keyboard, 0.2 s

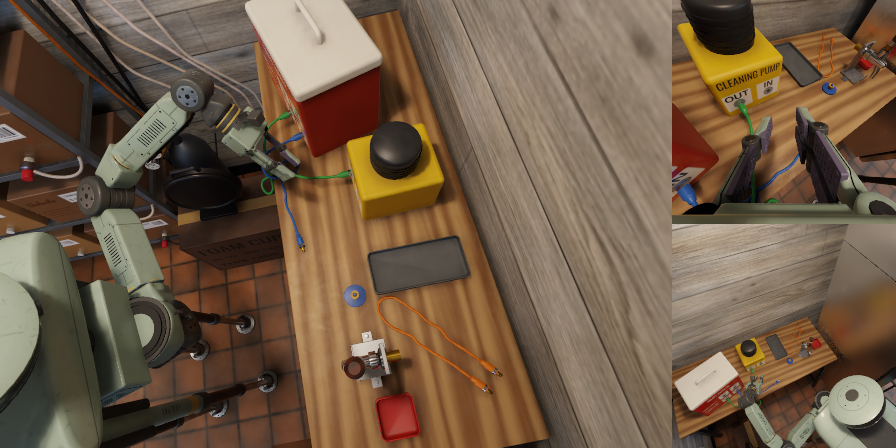R -176 701 395, 66 66 -37, -38 -13 -92, 30. Base. Camera 1767, -9 94 33, 100 9 0

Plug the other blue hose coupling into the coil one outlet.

> d2 f25 s33 k1 e11
